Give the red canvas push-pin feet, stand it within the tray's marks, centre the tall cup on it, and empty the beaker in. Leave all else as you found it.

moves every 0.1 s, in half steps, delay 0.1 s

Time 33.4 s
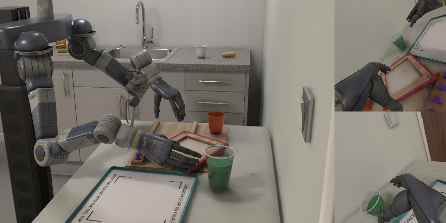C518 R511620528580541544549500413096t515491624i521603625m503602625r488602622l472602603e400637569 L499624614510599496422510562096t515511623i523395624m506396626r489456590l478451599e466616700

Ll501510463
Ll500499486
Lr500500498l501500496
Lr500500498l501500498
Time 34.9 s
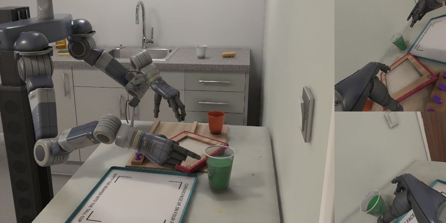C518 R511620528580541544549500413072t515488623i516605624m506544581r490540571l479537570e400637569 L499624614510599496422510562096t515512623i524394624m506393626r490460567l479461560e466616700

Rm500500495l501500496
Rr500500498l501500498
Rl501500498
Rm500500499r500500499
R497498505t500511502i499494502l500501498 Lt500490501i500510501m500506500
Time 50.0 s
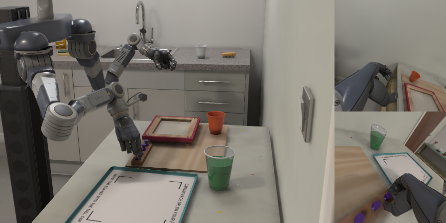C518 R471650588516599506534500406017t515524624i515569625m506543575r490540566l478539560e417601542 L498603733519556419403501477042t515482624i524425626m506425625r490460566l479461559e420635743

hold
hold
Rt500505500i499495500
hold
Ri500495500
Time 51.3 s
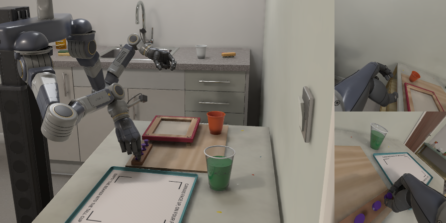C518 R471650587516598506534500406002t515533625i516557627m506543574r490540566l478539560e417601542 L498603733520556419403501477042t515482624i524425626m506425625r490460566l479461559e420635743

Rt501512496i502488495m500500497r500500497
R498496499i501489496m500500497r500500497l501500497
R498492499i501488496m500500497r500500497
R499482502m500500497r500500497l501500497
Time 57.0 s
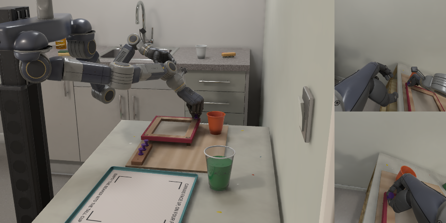C518 R531645680511598515586499449000t506538622i518554625m506545563r490543556l478541551e456586622 L498603733520556419403501477042t515482624i524425626m506425625r490460566l479461559e420635743

hold
hold
R496518491t507516495i502482492
R496514491t501500500i501500500
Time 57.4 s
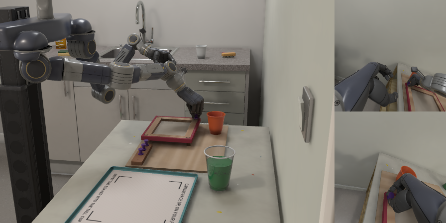C518 R531645680510598515586499449000t505539622i518554625m506545563r490543556l478541551e455586622 L498603733520556419403501477042t515482624i524425626m506425625r490460566l479461559e420635743

R496508491t501498500i500502500
R498498491t501496500i499504500
R498494493t501496500i499505500
R497494495t503492501i498511500m500499503r500499502l500499501
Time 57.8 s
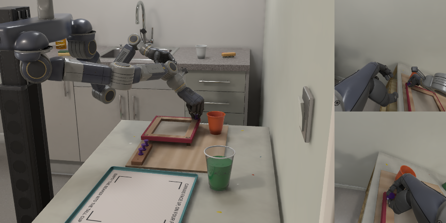C518 R531645679509598515586500448000t505535622i518556625m506545563r490543556l478541551e456586622 L499603733519556419403500477042t515482624i524425626m506425625r490460566l479461559e420635743

R497490497t507488502i498515500m500499507r500497503l501498505
R496484499t507492502i497511500m500498507r500498506
R494474500t506496501i499505500m500500506r500499504e504482501
R491468504t503499501i499500500m500500505l500500502
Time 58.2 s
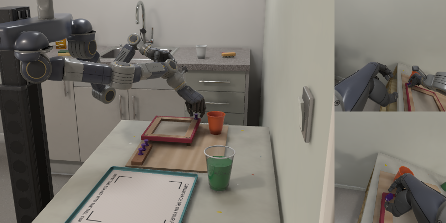C518 R530642679509598515586500448017t513525624i515570625m507543570r490540561l479539556e456584621 L499603733519556419403501477042t515482624i524425626m506425625r490460566l479461559e420635743

R481474509m500500502r500500502l500500502
R472486513t501500500m500500502
R477498510t501500500r500500502l500500502
R484510506r500500502
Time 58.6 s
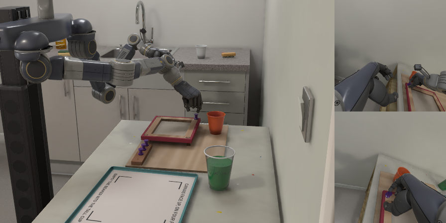C518 R526639681510598515586499448017t514524624i515570625m507543573r490540563l478539557e457582620 L498603733519556419403501477042t515482624i524425626m506425625r490460566l479461559e420635743

R491518504m500500501r500500502l500500502
R496520499r500500502
R497522497l501500501
R495524497
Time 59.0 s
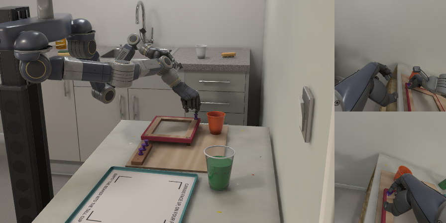C518 R526640682511598515586498448016t515524624i515568625m507543574r490540565l478539559e456583621 L498602733520556419403501477042t515482624i524425626m506425625r490460566l479461559e420635743

hold
hold
Ri499502501
Ri499502502
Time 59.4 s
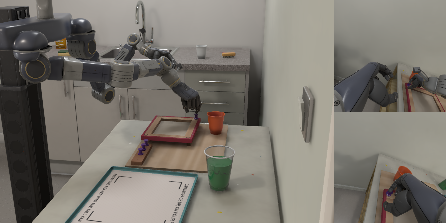C518 R526640682512598514586497448016t515524624i515568624m507543574r490540566l479539560e456583621 L498603733520556419403501477042t515482624i524425626m506425625r490460566l479461559e420635743

hold
R494516498i499503502
R494508498
R493492496
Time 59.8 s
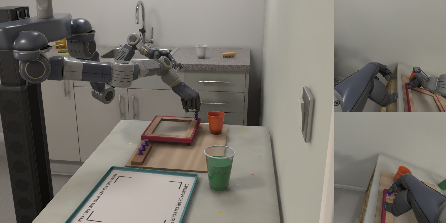C518 R526640682511598514586498448017t515524624i515569626m507543574r490540566l479539560e456583621 L498603733520556419403501477042t515482624i524425626m506425625r490460566l479461559e420635743

R490474489501502504500i500502500
R483462473501504502500i500500499e511476468
R468464456502508501500i500499499
R456480432500512500500i500499499
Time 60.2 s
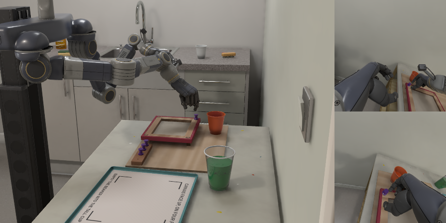C518 R523635678510598514584500446018t515524624i515570626m507543574r490540566l479539560e458581617 L499603733519556419403500477042t515482624i524425626m506425625r490460566l479461559e420635743

R446494417500516500500
R442502408499518502500e499510413
R440504407499518502500e494506415
R438504407499518502500e489506418
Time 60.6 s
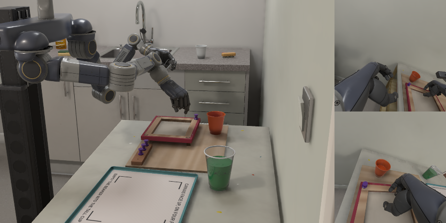C518 R512633660512598513577500437017t515524624i515570625m507543574r490540566l479539560e459581599 L499603733519556419403501477042t515482624i524425626m506425625r490460566l479461559e420635743

R438504407499518502500e483512419
R439504405499518502500e478512421
R439504405499518502500e473512424
R440506407499516502500e468512427
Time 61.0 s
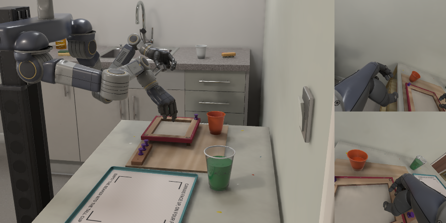C518 R498634640513598512568500427017t515524624i515570625m507543574r490540566l479539560e455583580 L498603733519556419403501477042t515482624i524425626m506425625r490460566l479461559e420635743

R440506407498516501500e464506426
R440504407498518501500e464476426
R440502407499518502500e460450425
R441504405499518502500e451460427
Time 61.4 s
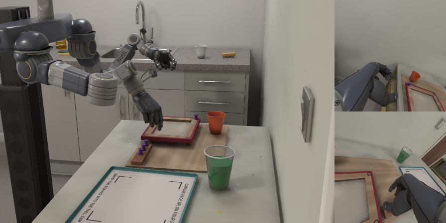C518 R486635619514599510558500419017t515524624i515570625m507543574r490540566l479539560e447582563 L499603733519556419403501477042t515482624i524425626m506425625r490460566l479461559e420635743

R440506407499518502500e443484433
R449510422499516502500e445500442
R461514438500512500500e452502456
R477520461500508500500
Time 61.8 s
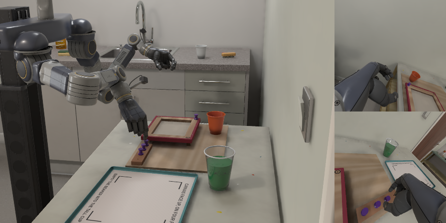C518 R473638599515599508547500412017t515524624i515570625m507543574r490540566l479539560e433577546 L498603733519556419403501477042t515482624i524425626m506425625r490460566l479461559e420635743

R490522483
R495516495
R499508498
hold
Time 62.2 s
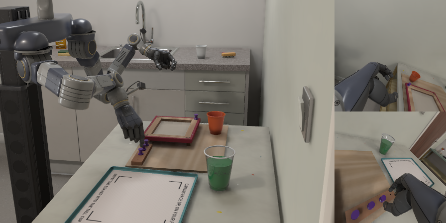C518 R472641597515599508545500411017t515524624i515570625m507543574r490540566l479539560e430579544 L499603733519556419403501477042t515482624i524425626m506425625r490460566l479461559e420635743

hold
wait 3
R499506502
R499512502498500501500
R501522502
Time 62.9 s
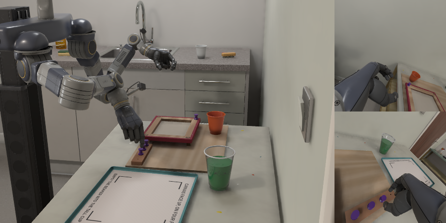C518 R472642597514599507545500411017t515524624i515570625m507543574r490540566l479539560e431580545 L498603733519556419403501477042t515482624i524425626m506425625r490460566l479461559e420635743

R503528503500502500500
R501528502
R501524502500500500500
R500516500
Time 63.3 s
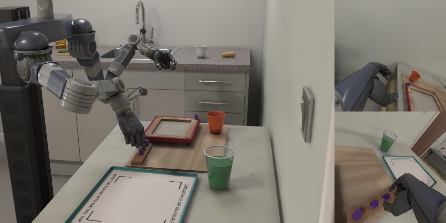C518 R473648598514599507545500411017t515524624i515570625m507543574r490540566l479539560e432583546 L499603733519556419403501477042t515482624i524425626m506425625r490460566l479461559e420635743

R500508500e503498503
R498504499
hold
hold
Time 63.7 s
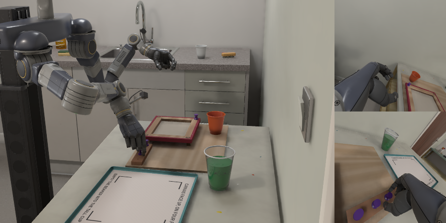C518 R473650598514599507545500411017t515524624i515570625m507543574r490540566l479539560e433583547 L498603733519556419403501477042t515482624i524425626m506425625r490460566l479461559e420635743

hold
Rt500505500i500496500
hold
Ri500496500
Rt500504500i500495500
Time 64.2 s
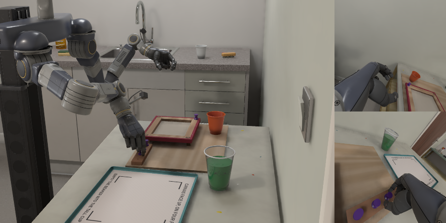C518 R473650598514599507545500411011t515529624i515566625m507543574r490540566l479539560e433583547 L498603733519556419403501477042t515482624i524425626m506425625r490460566l479461559e420635743

Rt500504500
Rt500504500i500495500
Rt500504500i501495500
Rt500504500i501495500
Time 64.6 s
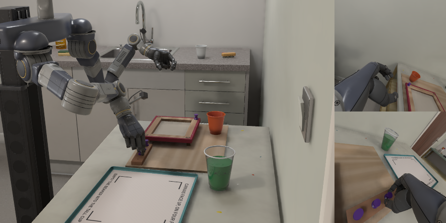C518 R473650598514599507545500411004t515533624i515561625m507543574r490540566l479539560e433583547 L498603733519556419403501477042t515482624i524425626m506425625r490460566l479461559e420635743

Rt500504500i501495500
Rt500500499i500498500
Rt500504498i500495498
Rt501509497i501491497m500500497r500500498l500500498
